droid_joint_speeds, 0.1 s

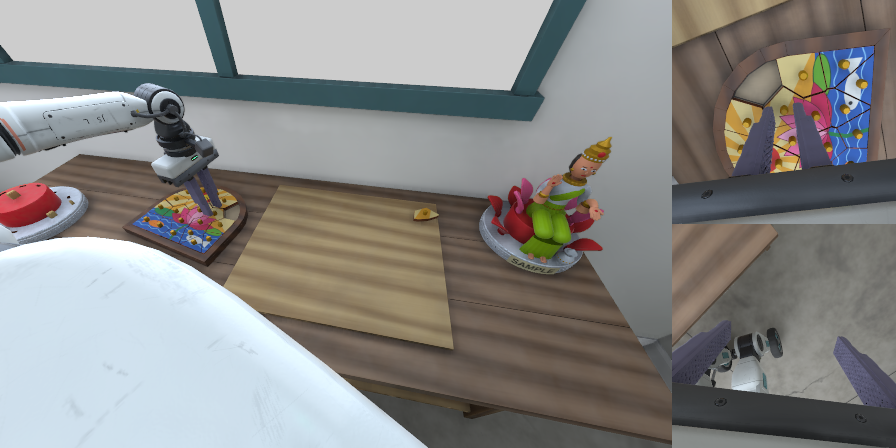R joints -2 106 14 126 -71 89 -117, 321 -366 184, 0 0 -100, -42 -91 0, 128. L joints 71 97 -81 94 -89 80 -79, 331 587 53, 0 0 -100, -97 -25 0, 24. Torso joints 327. Base. Head 36 47. Camera 135 46 495, 55 40 -73, 58 -81 0

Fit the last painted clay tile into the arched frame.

[0.00, 0.01, 0.01, -0.01, 0.01, 0.00, -0.01, 0.00, 0.35, 0.04, -0.01, 0.28, -0.03, 0.34, 0.24, 0.81, -0.004, 0.000, 0.000, 0.00, 0.00, 0.00]
